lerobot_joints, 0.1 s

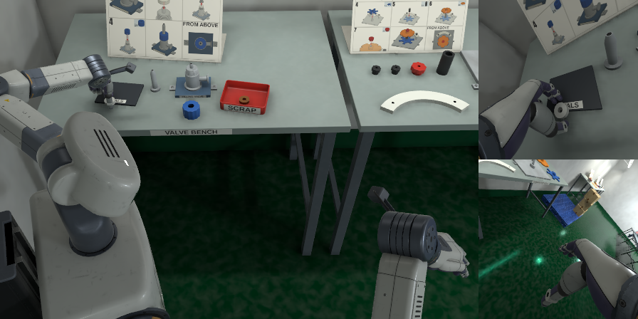R joints 86 42 -56 98 -118 98 -135, 607 -213 236, 0 0 -100, 100 0 0, 96, tips 15 -12 123, 21 106 124, 4 106 125, -13 107 122, -28 104 102. L joints 74 129 -95 102 58 -56 75, 158 765 23, 0 0 -100, -7 -100 0, 44, tips 15 -17 124, 24 -76 125, 6 -77 125, -10 -41 66, -21 -39 60. Torso joints 618. Base. Camera 117 -511 1046, 25 63 -74, 93 -36 0
{"right_j1.pos": 86.0, "right_j2.pos": 42.1, "right_j3.pos": -55.5, "right_j4.pos": 98.2, "right_j5.pos": -118.5, "right_j6.pos": 97.7, "right_j7.pos": -135.0, "right_grip.pos": 100, "right_thumb_x.pos": 14.9, "right_thumb_y.pos": -12.0, "right_thumb_z.pos": 123.1, "right_index_x.pos": 21.1, "right_index_y.pos": 105.6, "right_index_z.pos": 124.2, "right_middle_x.pos": 3.9, "right_middle_y.pos": 106.3, "right_middle_z.pos": 125.3, "right_ring_x.pos": -12.5, "right_ring_y.pos": 106.7, "right_ring_z.pos": 121.6, "right_little_x.pos": -28.1, "right_little_y.pos": 104.4, "right_little_z.pos": 102.2, "left_j1.pos": 74.5, "left_j2.pos": 129.1, "left_j3.pos": -95.4, "left_j4.pos": 102.3, "left_j5.pos": 58.2, "left_j6.pos": -55.5, "left_j7.pos": 75.3, "left_grip.pos": 46, "left_thumb_x.pos": 14.8, "left_thumb_y.pos": -17.2, "left_thumb_z.pos": 124.3, "left_index_x.pos": 23.6, "left_index_y.pos": -75.9, "left_index_z.pos": 125.1, "left_middle_x.pos": 6.3, "left_middle_y.pos": -77.4, "left_middle_z.pos": 125.3, "left_ring_x.pos": -9.8, "left_ring_y.pos": -40.6, "left_ring_z.pos": 65.8, "left_little_x.pos": -21.5, "left_little_y.pos": -38.8, "left_little_z.pos": 59.8, "t1.pos": 618.5, "forward.pos": 0.0, "left.pos": 0.0, "turn_left.pos": 0.0}

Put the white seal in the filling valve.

{"right_j1.pos": 86.1, "right_j2.pos": 42.0, "right_j3.pos": -55.5, "right_j4.pos": 98.2, "right_j5.pos": -118.5, "right_j6.pos": 97.7, "right_j7.pos": -135.0, "right_grip.pos": 100, "right_thumb_x.pos": 14.9, "right_thumb_y.pos": -12.0, "right_thumb_z.pos": 123.1, "right_index_x.pos": 21.1, "right_index_y.pos": 105.6, "right_index_z.pos": 124.3, "right_middle_x.pos": 3.9, "right_middle_y.pos": 106.3, "right_middle_z.pos": 125.3, "right_ring_x.pos": -12.6, "right_ring_y.pos": 106.7, "right_ring_z.pos": 121.6, "right_little_x.pos": -28.2, "right_little_y.pos": 104.3, "right_little_z.pos": 102.2, "left_j1.pos": 74.5, "left_j2.pos": 129.0, "left_j3.pos": -95.6, "left_j4.pos": 102.2, "left_j5.pos": 58.4, "left_j6.pos": -55.5, "left_j7.pos": 75.2, "left_grip.pos": 28, "left_thumb_x.pos": 14.8, "left_thumb_y.pos": -25.2, "left_thumb_z.pos": 124.3, "left_index_x.pos": 23.6, "left_index_y.pos": -68.9, "left_index_z.pos": 125.1, "left_middle_x.pos": 6.3, "left_middle_y.pos": -68.4, "left_middle_z.pos": 125.3, "left_ring_x.pos": -9.8, "left_ring_y.pos": -40.7, "left_ring_z.pos": 65.8, "left_little_x.pos": -21.6, "left_little_y.pos": -38.8, "left_little_z.pos": 59.5, "t1.pos": 618.4, "forward.pos": 0.0, "left.pos": 0.0, "turn_left.pos": 0.0}
